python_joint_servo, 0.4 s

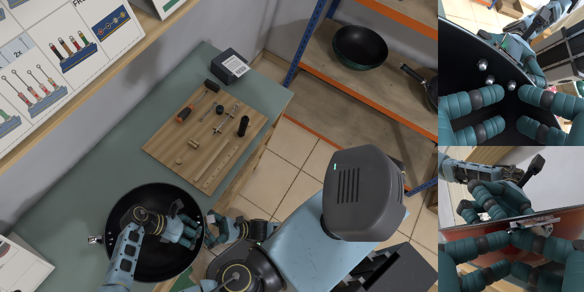R joints -26 -5 -42 88 136 -38 -58, 272 190 61, 50 81 31, 87 -47 -16, 0, tips 19 -8 109, 19 8 109, -19 6 111, -19 -7 112. L joints 63 76 -93 112 -49 76 -149, 263 198 66, -53 -64 -55, -76 7 64, 12, tips 19 14 109, 19 -14 109, -19 -14 109, -19 14 109. Torso joints 726. Base. Camera 105 348 1090, 32 -34 -88, -60 -80 9
right.servo_j([-0.460, -0.084, -0.728, 1.544, 2.377, -0.672, -1.014])
right.gripper.move(0.000)
right.move_thumb(0.019, -0.008, 0.109)
right.move_index(0.019, 0.008, 0.109)
right.move_middle(-0.019, 0.006, 0.111)
right.move_ring(-0.019, -0.007, 0.112)
left.servo_j([1.104, 1.329, -1.624, 1.963, -0.859, 1.329, -2.603])
left.gripper.move(0.012)
left.move_thumb(0.019, 0.014, 0.109)
left.move_index(0.019, -0.014, 0.109)
left.move_middle(-0.019, -0.014, 0.109)
left.move_ring(-0.019, 0.014, 0.109)
torso.move(0.726)
base.move(0.000, 0.000, 0.000)

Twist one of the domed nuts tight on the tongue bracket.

right.servo_j([-0.460, -0.085, -0.729, 1.543, 2.376, -0.670, -1.014])
right.move_thumb(0.019, -0.004, 0.106)
right.move_index(0.019, 0.002, 0.105)
right.move_middle(-0.019, 0.004, 0.109)
right.move_ring(-0.019, -0.004, 0.111)
left.servo_j([1.177, 1.217, -1.760, 1.797, -0.637, 1.504, -1.747])
left.move_middle(-0.019, -0.013, 0.108)
